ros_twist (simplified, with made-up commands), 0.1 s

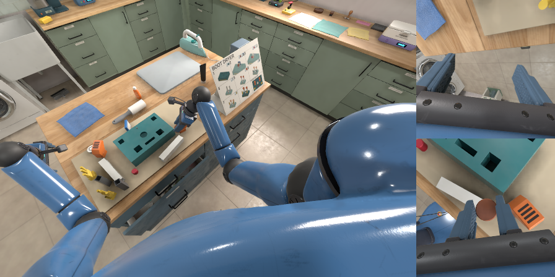R 573 -49 1020, 16 53 -83, 96 -29 0, 34. L 587 489 1035, 44 23 -87, -90 15 -41, 94. Base. Camera 94 -24 1640, 49 -19 -85, -36 -93 0

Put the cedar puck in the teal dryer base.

right_twist: {linear: {x: 0.053, y: 0.231, z: 0.042}, angular: {x: 0.00, y: 0.00, z: 0.00}}
right_gripper: {position: 0.000}
left_twist: {linear: {x: 0.000, y: 0.000, z: 0.000}, angular: {x: 0.00, y: 0.00, z: 0.00}}
left_gripper: {position: 0.094}
cmd_vel: {linear: {x: 0.000, y: 0.000}, angular: {z: 0.00}}
